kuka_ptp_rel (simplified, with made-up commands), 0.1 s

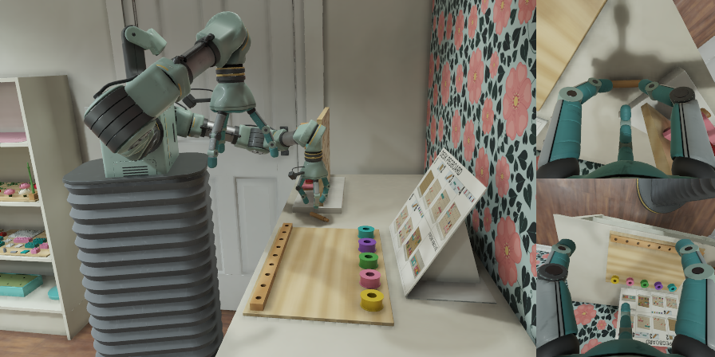R joints 143 77 -106 118 -128 156 104, 304 -411 351, 0 0 -100, 57 82 0, 142, tips 0 -82 147, 71 41 147, -71 41 147. L joints 70 12 -67 78 113 -134 76, 557 58 69, 2 7 -100, -85 53 2, 44, tips 0 30 147, 26 -15 146, -26 -15 147. Torso joints 397. Base. Camera 313 -1289 530, 6 96 -26, 100 -8 -5

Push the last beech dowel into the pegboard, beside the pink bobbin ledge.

L: PTP_REL {A1 -0.93, A2 0.15, A3 0.47, A4 -0.28, A5 -1.36, A6 0.50, A7 -1.11}
L: GRIP(43.5)
